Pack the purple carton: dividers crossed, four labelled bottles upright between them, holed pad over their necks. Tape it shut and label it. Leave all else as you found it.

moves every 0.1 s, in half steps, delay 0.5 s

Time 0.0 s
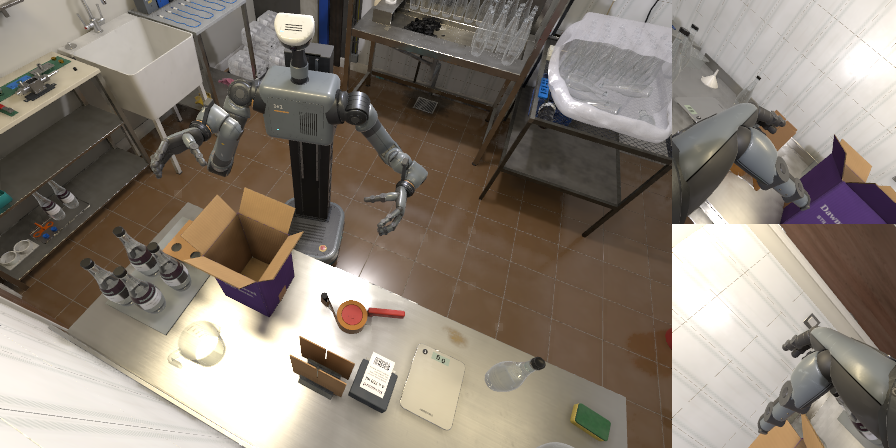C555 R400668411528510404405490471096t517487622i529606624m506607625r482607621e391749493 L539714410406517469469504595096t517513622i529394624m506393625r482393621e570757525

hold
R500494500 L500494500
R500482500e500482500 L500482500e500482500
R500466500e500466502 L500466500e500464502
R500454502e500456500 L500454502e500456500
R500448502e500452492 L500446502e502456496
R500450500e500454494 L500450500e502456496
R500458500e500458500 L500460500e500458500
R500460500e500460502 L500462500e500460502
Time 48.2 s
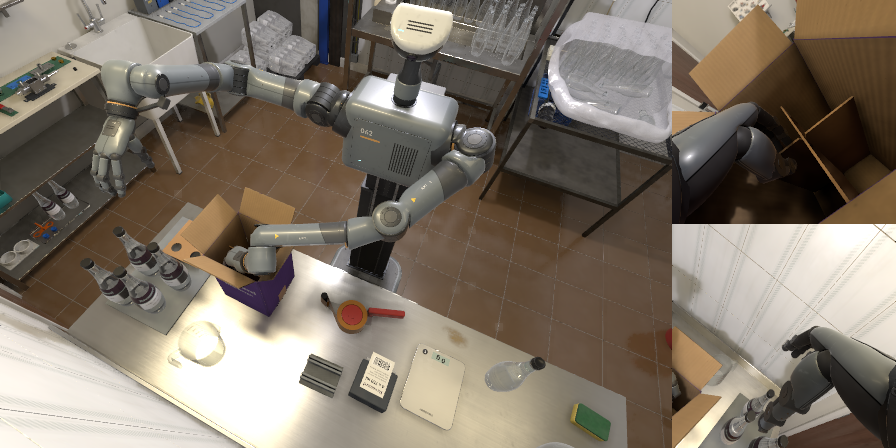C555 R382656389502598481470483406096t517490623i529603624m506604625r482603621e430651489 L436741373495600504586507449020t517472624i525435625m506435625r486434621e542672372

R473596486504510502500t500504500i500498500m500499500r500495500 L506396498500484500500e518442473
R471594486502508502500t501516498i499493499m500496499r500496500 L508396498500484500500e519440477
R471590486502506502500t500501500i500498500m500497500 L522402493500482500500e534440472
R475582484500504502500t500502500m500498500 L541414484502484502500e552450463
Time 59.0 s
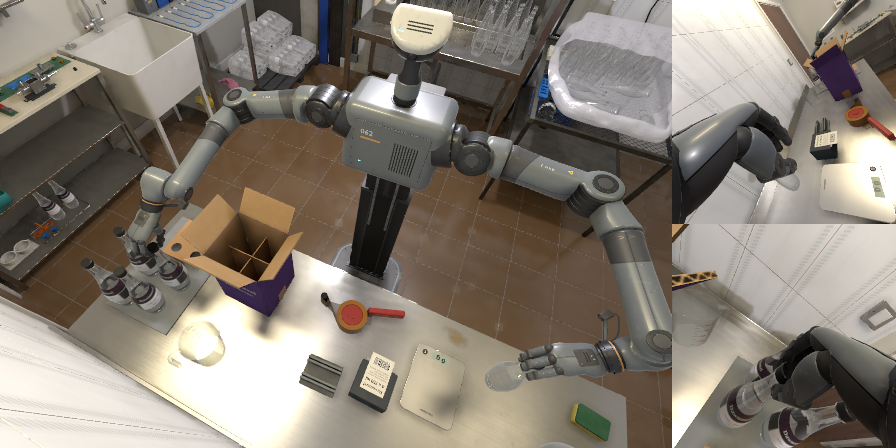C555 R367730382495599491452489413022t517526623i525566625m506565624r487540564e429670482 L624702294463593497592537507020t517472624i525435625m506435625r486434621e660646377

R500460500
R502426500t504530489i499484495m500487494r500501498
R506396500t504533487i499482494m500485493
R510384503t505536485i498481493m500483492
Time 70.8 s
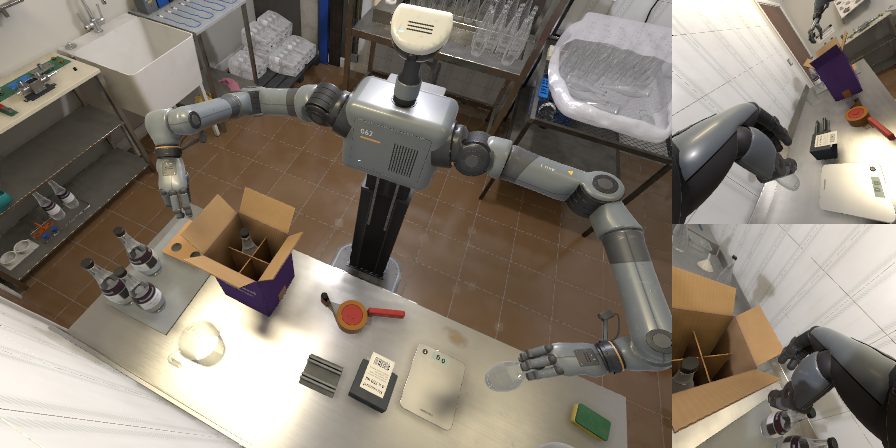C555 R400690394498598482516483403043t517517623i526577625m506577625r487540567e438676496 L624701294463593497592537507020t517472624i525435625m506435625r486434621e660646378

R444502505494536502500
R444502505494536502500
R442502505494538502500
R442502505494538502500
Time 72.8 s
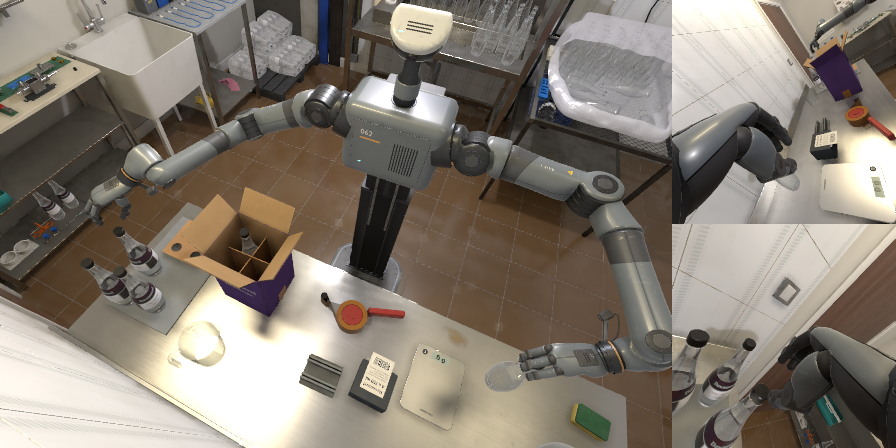C555 R338712397472595483420467450043t517517623i526577625m506577625r487540567e435687480 L624702294463593497592537507020t517472624i525435625m506435625r486434621e660646378

R496544498
R496552498
R496552498
R496546498
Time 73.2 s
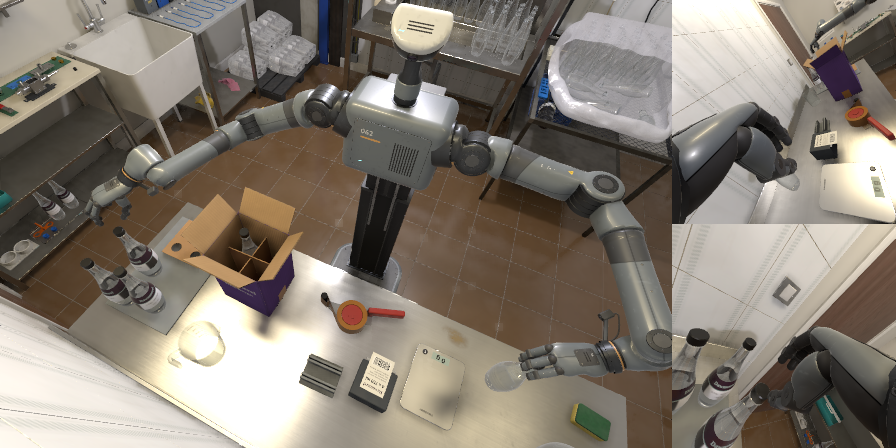C555 R338712397472594482420467450043t517517623i526577625m506577625r487540567e435687479 L624702294463593497592538507020t517472624i525435625m506435625r486434621e660646378

R496538498
R498530500
R500518500
hold
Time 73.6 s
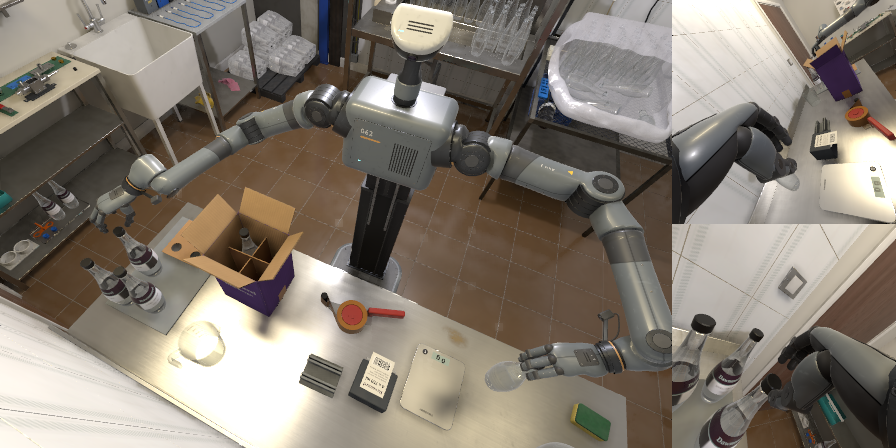C555 R338722396472594483420467450043t517517623i526577625m506577625r487540567e436689478 L624702294463593497592538507020t517472624i525435625m506435625r486434621e660646378

hold
Rt500503500i500496500m500497500
Rt500505500i499494500m500495500
Rt500505500
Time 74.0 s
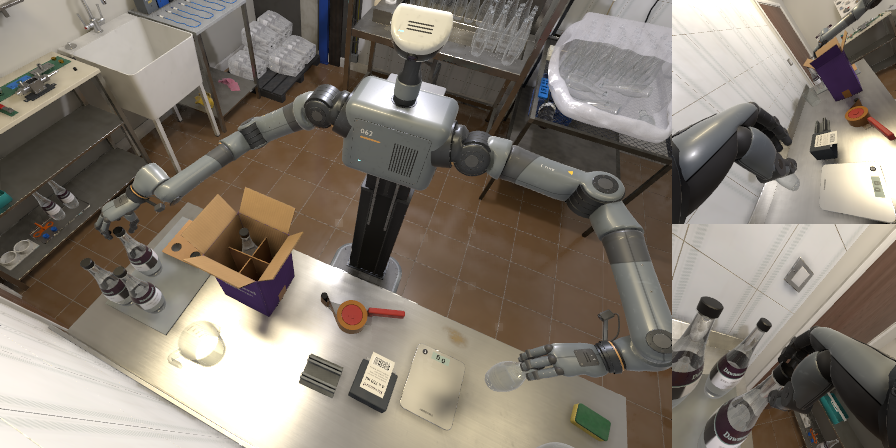C555 R337730396472594483420467450043t517517623i526577625m506577625r487540567e438692475 L624702294463593497592537507020t517472624i525435625m506435625r486434621e660646378

Rt500504500i499494500m500495500
Rt500504500i499494500m500495500
Rt500504500i499494500m500495500
Rt500504500i500498499m500495500
Rt500504500m500495500
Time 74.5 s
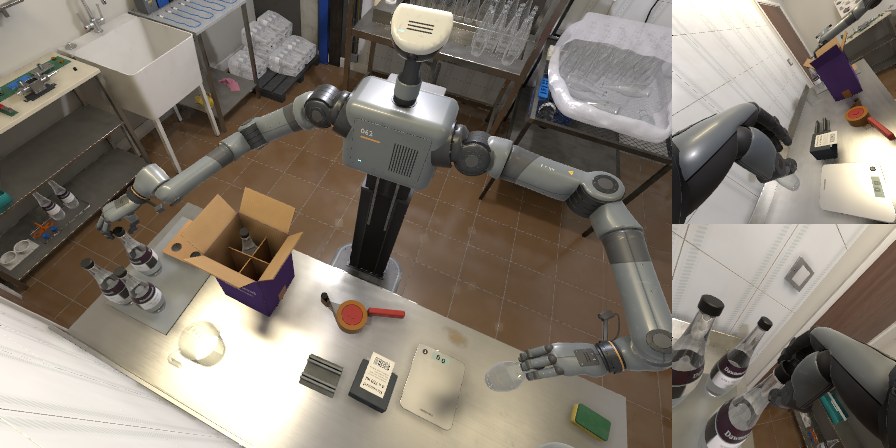C555 R337730396472594483420467450037t517520623i526573625m506574625r487540567e438693475 L624702294463593497592537507020t517472624i525435625m506435625r486434621e660646378

Rt500499500m500495500
Rt501506499i500495499m500497499
Rt502520494i499488497m500492496r500500497
Rt503533488i499483495m500487493
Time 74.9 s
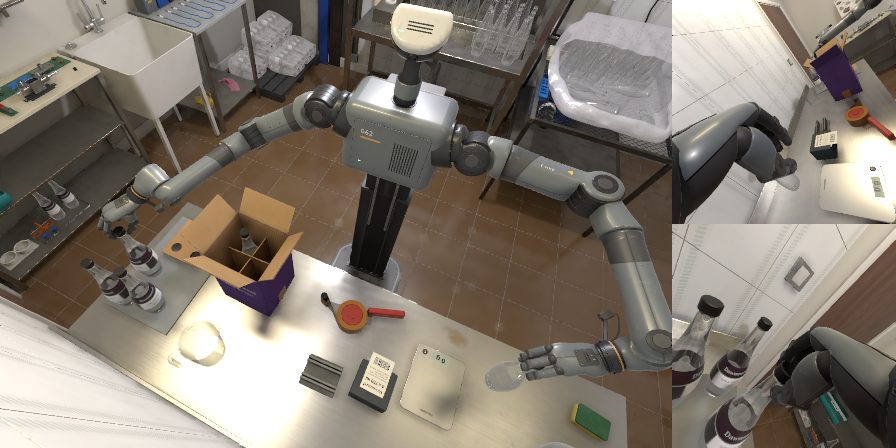C555 R337730396472594483420467450027t517524624i525568625m506567625r487540567e438693475 L624702294463593497592537507020t517472624i525435625m506435625r486434621e660646378

Ri499483495m500487494r500500497
Rt503531488i499482495m500486494r500500497
Rt504531488r500500497
Rr500500497
Rr500500497
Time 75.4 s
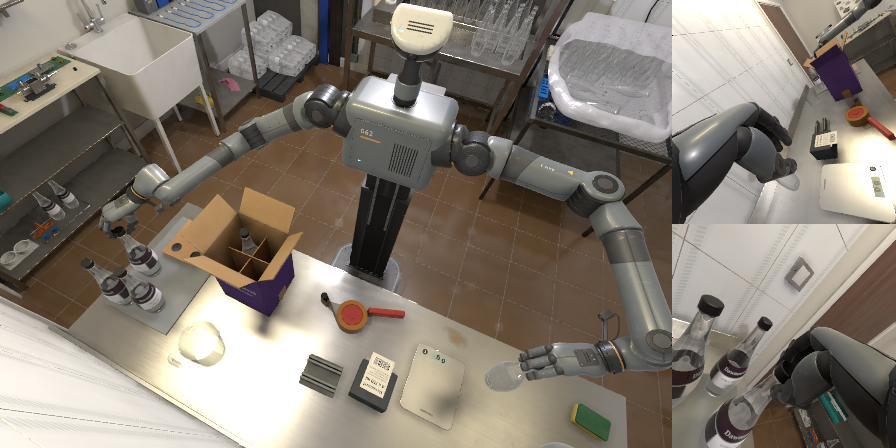C555 R337730396472594483420467450023t517526623i525567624m506565624r487540565e438693475 L624702294463593497592537507020t517472624i525435625m506435625r486434621e660646378

hold
Ri499482494r500501497
hold
R502496502
Rr500501499
Rt505532487i498481493m500485493r500501499
